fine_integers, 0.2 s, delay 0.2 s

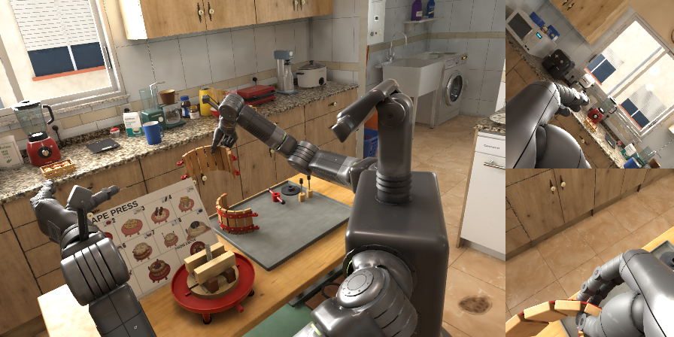R 644 -413 1156, 48 27 -83, 11 -96 -25, 7, tips 14 36 124, 24 56 125, 6 59 125, -10 43 56, -22 42 50. L 544 261 1353, 36 -93 2, -92 -36 -16, 96, tips 15 12 123, 21 -106 124, 4 -106 125, -13 -107 122, -28 -104 102. Base. Camera 13 671 1622, 37 -83 -41, -93 -36 -10
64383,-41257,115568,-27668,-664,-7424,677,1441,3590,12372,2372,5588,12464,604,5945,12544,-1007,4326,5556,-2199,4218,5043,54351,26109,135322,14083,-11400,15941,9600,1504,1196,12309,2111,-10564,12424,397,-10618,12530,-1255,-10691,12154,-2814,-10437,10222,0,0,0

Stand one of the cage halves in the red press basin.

67359,-32938,119668,-26699,-4536,-6711,0,1669,4429,12113,2327,5366,12385,595,5355,12319,-1020,4352,5543,-2160,4218,5035,54326,26198,135309,14076,-11415,15948,9600,1501,1194,12310,2112,-10563,12425,397,-10616,12531,-1257,-10691,12154,-2815,-10436,10223,-3,2,-1
